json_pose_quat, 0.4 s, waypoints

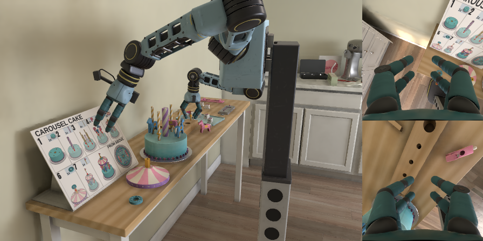R 347 -380 984, 12 -5 -99, -90 -43 -9, 32, tips 19 -24 131, 19 24 131, -19 24 131, -19 -24 131. L 385 458 1194, 48 13 -87, 26 -97 1, 34, tips 19 25 131, 19 -25 131, -19 -25 131, -19 25 131. Base. Camera -85 1294 1483, 27 -92 -29, -96 -28 0
{"right": {"position": [0.347, -0.380, 0.984], "rotation": [0.010, -0.842, 0.536, -0.065], "gripper": 0.032, "thumb": [0.019, -0.024, 0.131], "index": [0.019, 0.024, 0.131], "middle": [-0.019, 0.024, 0.131], "ring": [-0.019, -0.024, 0.131]}, "left": {"position": [0.385, 0.458, 1.194], "rotation": [0.031, -0.958, -0.128, -0.255], "gripper": 0.034, "thumb": [0.019, 0.025, 0.131], "index": [0.019, -0.025, 0.131], "middle": [-0.019, -0.025, 0.131], "ring": [-0.019, 0.025, 0.131]}, "base": [0.000, 0.000, 0.000]}

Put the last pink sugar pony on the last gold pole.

{"right": {"position": [0.323, -0.424, 0.976], "rotation": [-0.114, -0.686, 0.717, -0.042]}}
